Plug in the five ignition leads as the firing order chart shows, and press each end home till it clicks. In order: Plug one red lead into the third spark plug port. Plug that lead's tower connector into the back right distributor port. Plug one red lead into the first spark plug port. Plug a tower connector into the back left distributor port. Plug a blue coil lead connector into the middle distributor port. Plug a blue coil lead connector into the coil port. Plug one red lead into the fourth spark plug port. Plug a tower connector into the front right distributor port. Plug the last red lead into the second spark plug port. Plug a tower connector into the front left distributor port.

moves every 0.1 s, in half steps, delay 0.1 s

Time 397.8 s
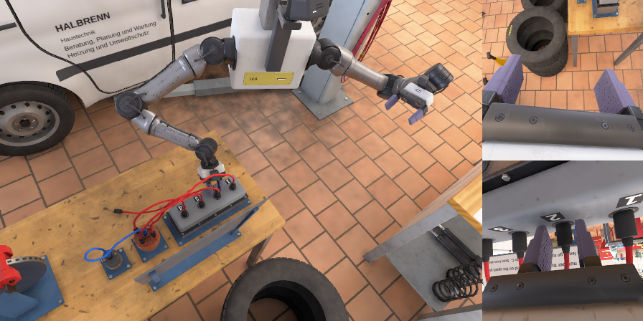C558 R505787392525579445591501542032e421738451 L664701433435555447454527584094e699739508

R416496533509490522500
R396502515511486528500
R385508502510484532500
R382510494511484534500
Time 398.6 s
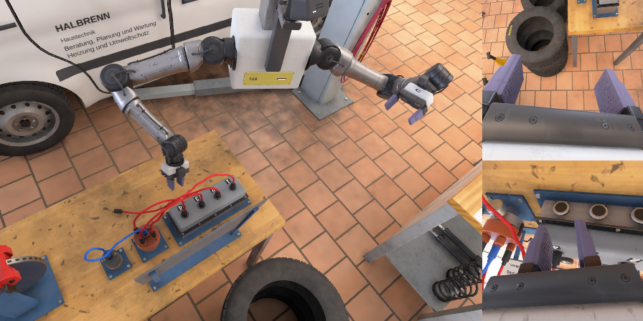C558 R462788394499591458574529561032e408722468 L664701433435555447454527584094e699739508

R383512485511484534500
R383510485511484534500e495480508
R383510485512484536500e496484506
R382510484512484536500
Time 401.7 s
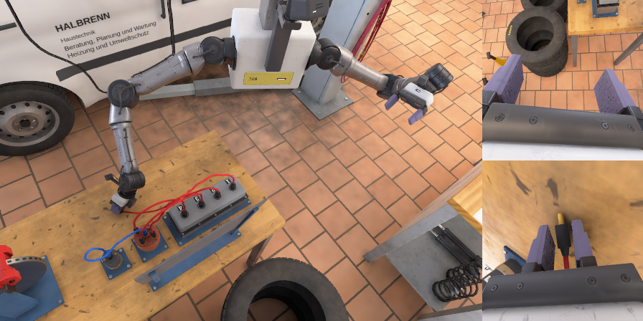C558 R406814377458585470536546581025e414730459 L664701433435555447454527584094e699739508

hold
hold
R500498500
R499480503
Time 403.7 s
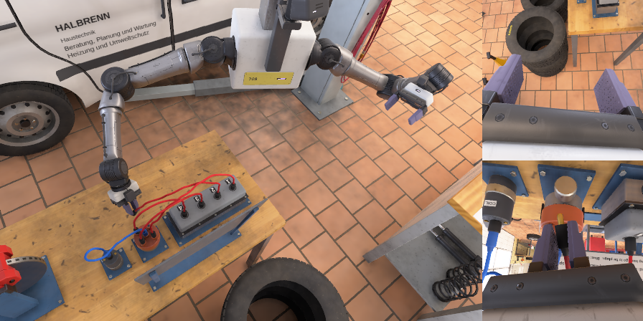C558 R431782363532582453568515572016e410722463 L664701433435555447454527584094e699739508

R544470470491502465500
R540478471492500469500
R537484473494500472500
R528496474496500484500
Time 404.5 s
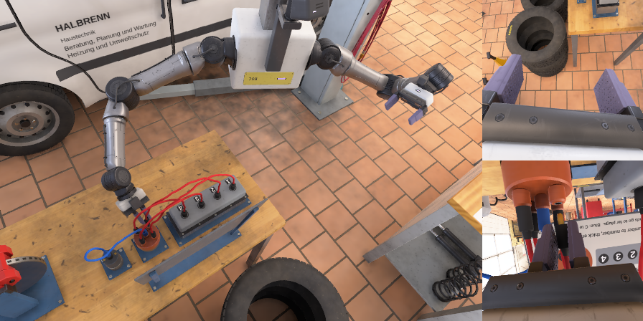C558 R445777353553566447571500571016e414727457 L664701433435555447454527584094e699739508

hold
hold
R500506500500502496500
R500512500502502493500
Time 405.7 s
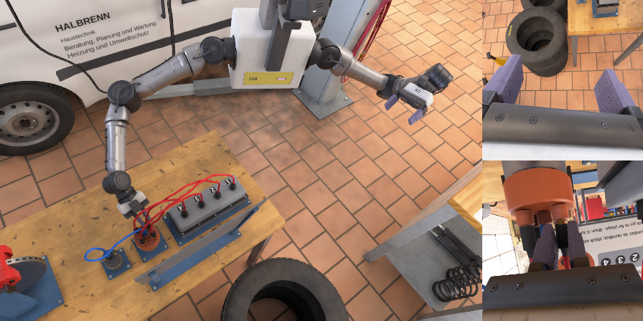C558 R444783353555564446571498570016e416731456 L663701433435555447454527584094e699739508

hold
hold
R501510502
R501504502
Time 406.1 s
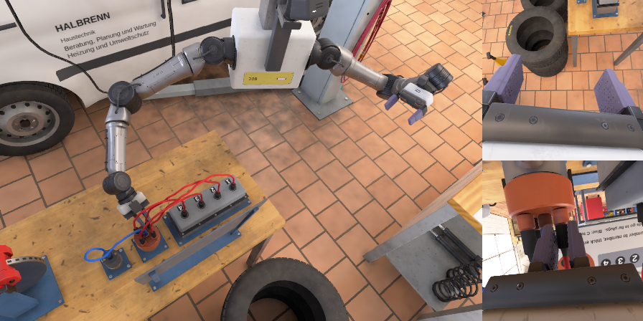C558 R444784353555564446571498570016e416731456 L663701433435555447454527584094e698740508

hold
hold
hold
R501504502502500499510
R501504502502500499507
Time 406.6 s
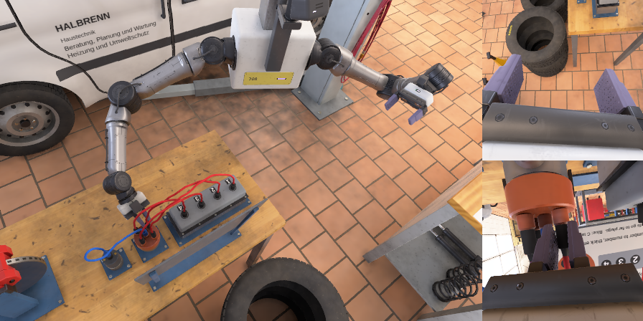C558 R444784353555564446571498570016e416731456 L663701433435555447454527584094e699739508

hold
hold
hold
hold
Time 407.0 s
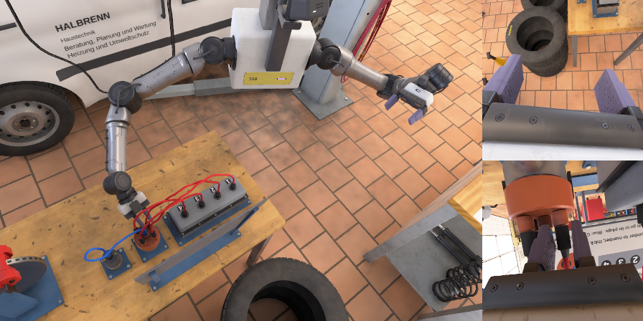C558 R444785353555564447571497570023e416731456 L664701433435555447454527584094e699739508

R492496507
R478490521
R461482539
R447474553
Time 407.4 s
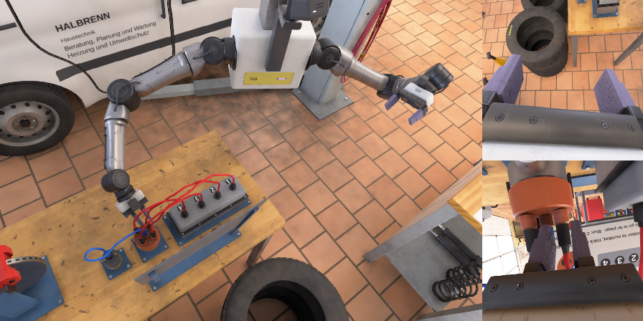C558 R442784356555565447571497570023e414730458 L664701433435555447454527584094e699739508

R437464563
R429460571
R431458570
R438462563
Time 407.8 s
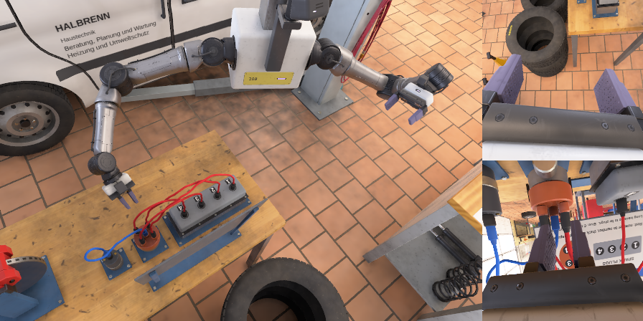C558 R428776369554565447572498570023e407722470 L664701433435555447454527584094e699739508

R453470550
R465478537
R479486523
R488494509
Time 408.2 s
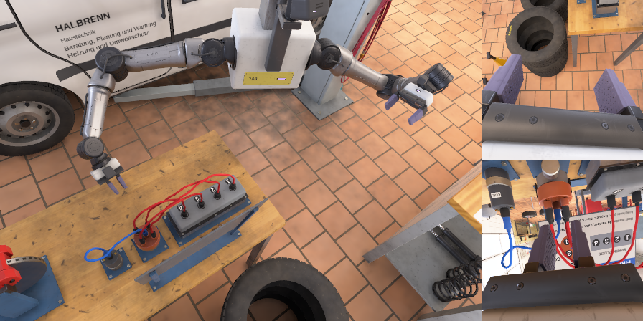C558 R419770379555565447571497570023e403713479 L664701433435555447454527584094e699740508

hold
hold
R502500499
hold
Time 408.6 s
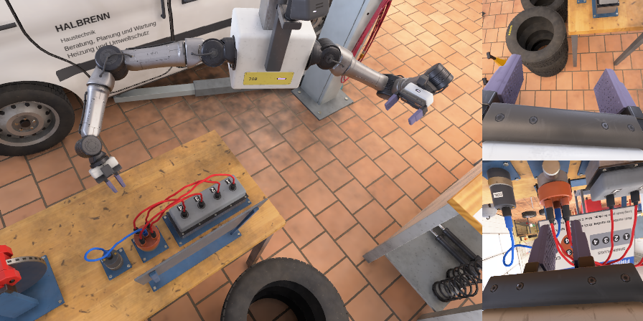C558 R418770379555565447571497570023e403712480 L664701433435555447454527584094e699739508

hold
hold
hold
hold
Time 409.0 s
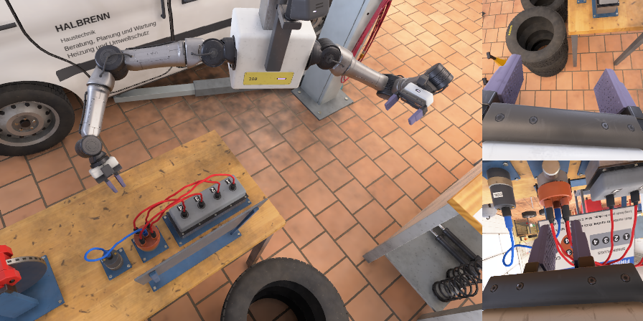C558 R418770379555565447571497570023e403712480 L664701433435555447454527584094e699739508

hold
hold
hold
hold
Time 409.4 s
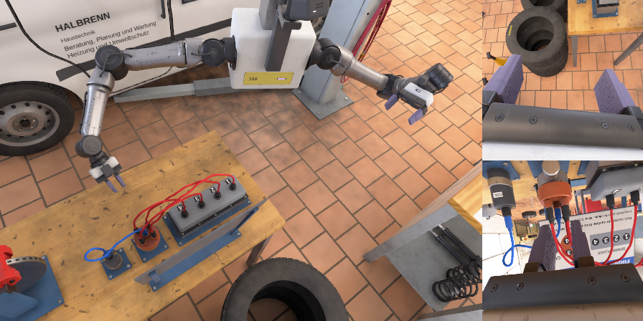C558 R418770379555565447571497570023e403712480 L664701433435555447454527584094e699739508

done
